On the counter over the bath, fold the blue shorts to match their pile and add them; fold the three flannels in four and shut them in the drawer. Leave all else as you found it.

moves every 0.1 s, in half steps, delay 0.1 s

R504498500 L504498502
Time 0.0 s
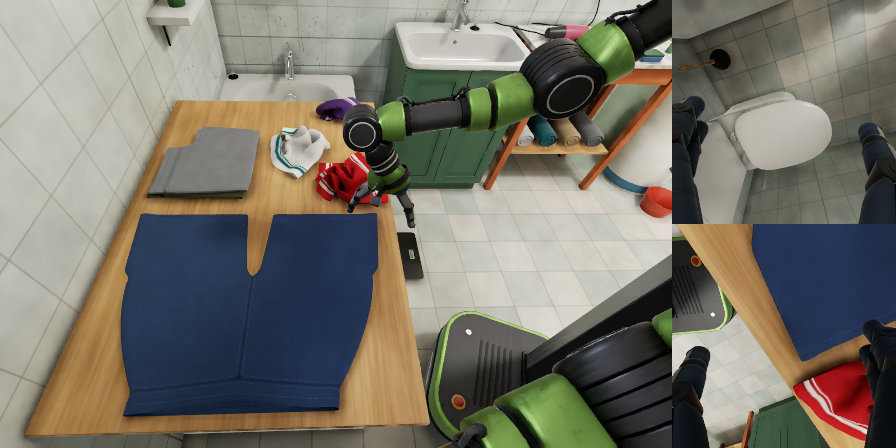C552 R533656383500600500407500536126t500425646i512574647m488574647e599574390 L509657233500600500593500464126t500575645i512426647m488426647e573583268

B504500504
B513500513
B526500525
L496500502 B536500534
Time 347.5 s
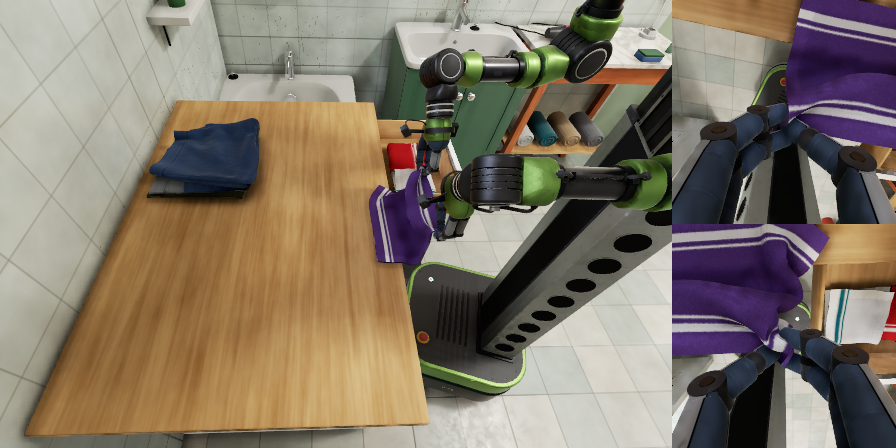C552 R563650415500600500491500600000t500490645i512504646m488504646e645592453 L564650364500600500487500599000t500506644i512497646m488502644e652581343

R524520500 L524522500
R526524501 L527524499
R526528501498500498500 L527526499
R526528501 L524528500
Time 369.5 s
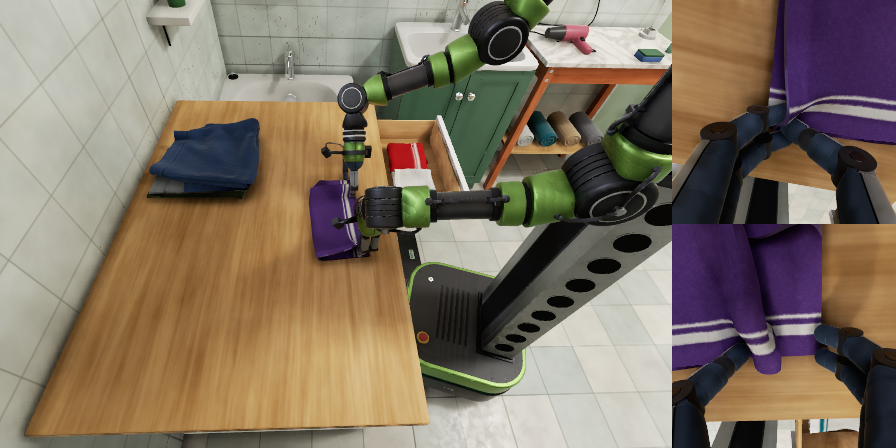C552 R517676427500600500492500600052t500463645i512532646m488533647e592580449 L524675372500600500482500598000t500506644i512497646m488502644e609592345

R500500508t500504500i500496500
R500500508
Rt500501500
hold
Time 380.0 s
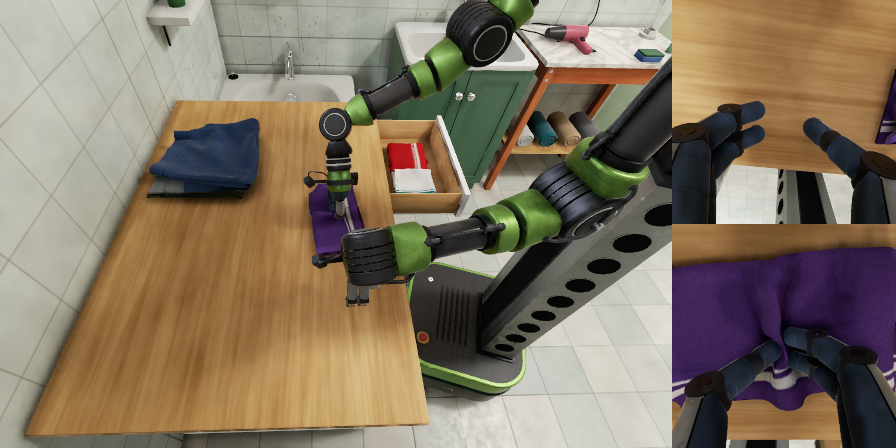C552 R507676401499600502485498599003t500489645i512508646m488509645e576575436 L515661336500600500494500600032t500525645i512476647m488476646e599599343

R506456501e496452499 L502456502e498456500
R506458501e496454499 L502460502e498460500
Re496470499
hold
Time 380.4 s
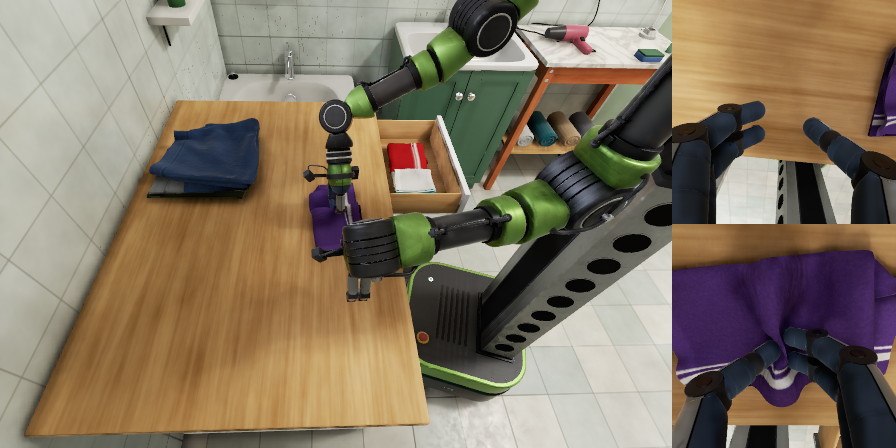C552 R507670401500600502485498599003t500489645i512508646m488508645e577569436 L515655336500600500494500600032t500525645i512476647m488476646e599593343

hold
hold
hold
hold
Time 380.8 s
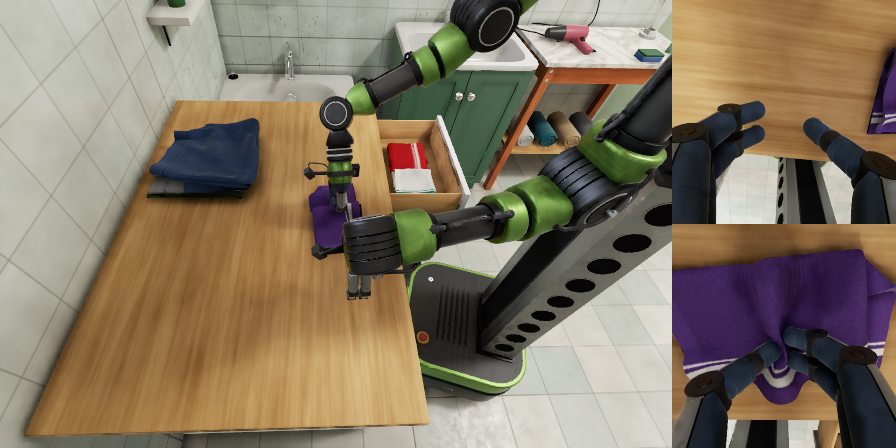C552 R507669401500600502485498599003t500489645i512508646m488508645e576567435 L515654336500600500494500600032t500525645i512476647m488476646e599592343

L504496501
R504494503
R504488503
R502480502
R504474501
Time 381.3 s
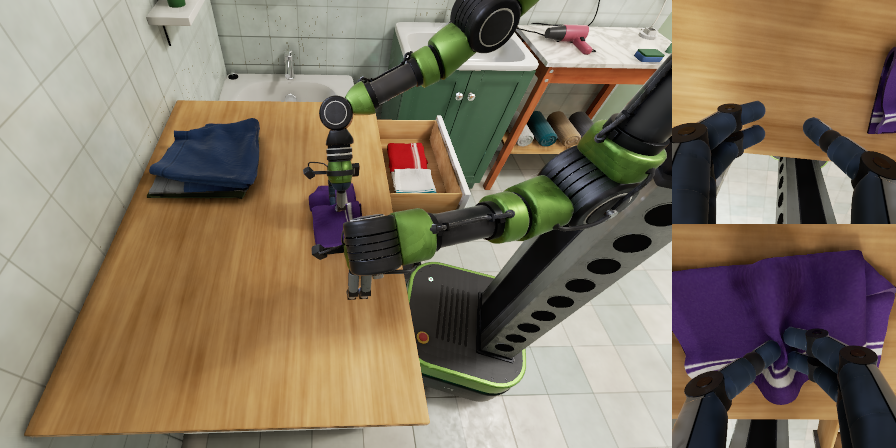C552 R507669401500600502485498599003t500489645i512508646m488508645e577568436 L515654336500600500494500600032t500525645i512476647m488476646e599592343

R504468501502500500500
R506464501
R504460501
R504456503500502500500
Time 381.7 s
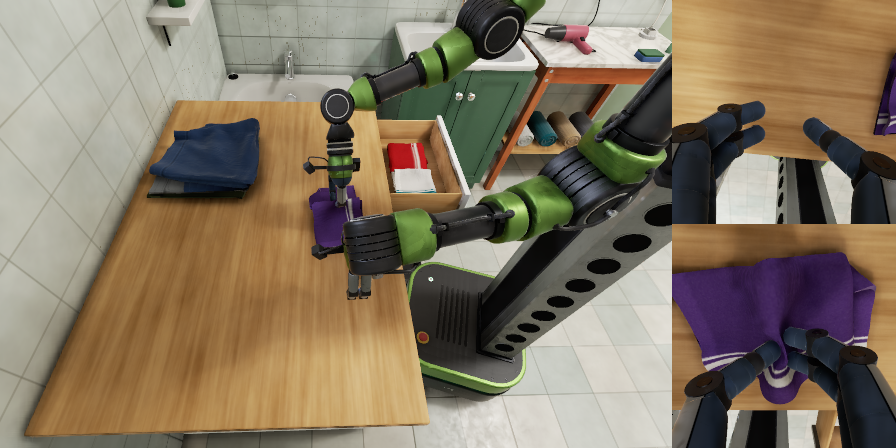C552 R507664401500600502485498599003t500489645i512508646m488508645e582572437 L515654336500600500494500600032t500525645i512476647m488476646e599592343

R504452501
R506452501
R506450501500502500500
R506450501500504500500
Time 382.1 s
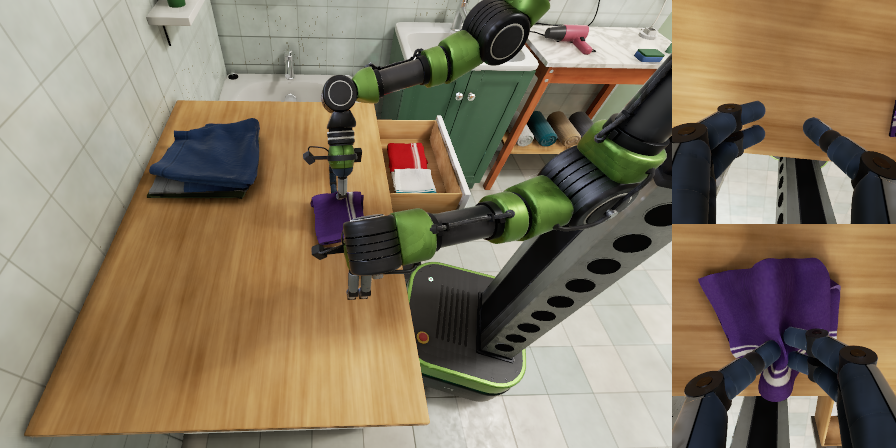C552 R508656401500600502485498599003t500489645i512508646m488508645e586575438 L515654336500600500494500600032t500525645i512476647m488476646e599592343

R506448503
R506448503500504500500
R507450503
R507452503498504500500
